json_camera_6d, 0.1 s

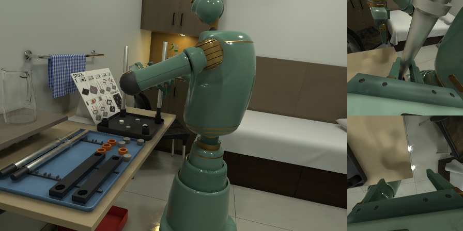R -50 -143 1577, -11 95 29, 19 -27 95, 110. L -73 -152 1322, 52 35 78, 74 28 -62, 24. Base. Camera 1231, 11 -95 -29
{"right": {"position": [-0.050, -0.143, 1.577], "rotation": [-0.976, -0.163, 0.147, 0.187, -0.266, 0.946], "gripper": 0.110}, "left": {"position": [-0.073, -0.152, 1.322], "rotation": [0.433, -0.895, 0.108, 0.735, 0.281, -0.616], "gripper": 0.024}, "base": [0.000, 0.000, 0.000]}

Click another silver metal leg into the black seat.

{"right": {"position": [-0.050, -0.143, 1.577], "rotation": [-0.976, -0.163, 0.147, 0.187, -0.266, 0.945], "gripper": 0.110}, "left": {"position": [-0.074, -0.148, 1.323], "rotation": [0.432, -0.896, 0.108, 0.736, 0.280, -0.616], "gripper": 0.000}, "base": [0.000, 0.000, 0.000]}
